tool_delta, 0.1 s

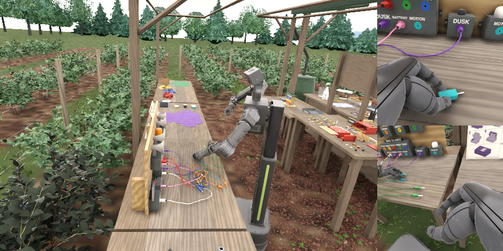R 424 718 2216, 17 66 -73, -98 18 -7, 11, tips 12 22 105, 13 56 105, 5 37 62, -8 33 56, -17 33 50. L 103 924 1747, -31 74 59, 88 0 47, 1, tips 13 -29 104, 15 -49 105, 6 -36 54, -8 -33 49, -18 -33 44. Base. Camera 1739, 2 35 94, 100 -5 0

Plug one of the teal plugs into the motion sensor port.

R500500500500500500501t500499500i500500500m500500500r500500500l499500500 L520497479496500498499t504481493i502517492m500499499r500499499l500500500 B500500500
